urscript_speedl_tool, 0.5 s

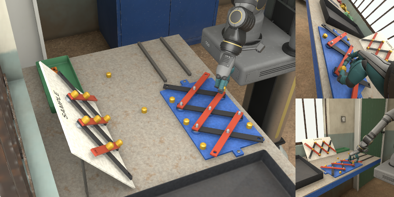R 241 790 939, 0 100 0, -53 0 -85, 6, tips 15 26 90, 18 50 92, 5 38 53. Base. Camera 830, 1 66 75, 100 -2 0

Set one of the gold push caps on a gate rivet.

speedl(in_tool([-0.002, 0.002, 0.012, 0.00, 0.00, 0.00]), a=5)
rq_move(255)
set_thumb([0.000, 0.000, 0.000])
set_index([0.000, 0.000, 0.000])
set_middle([0.000, 0.000, 0.000])
set_base([0.000, 0.000, 0.000])
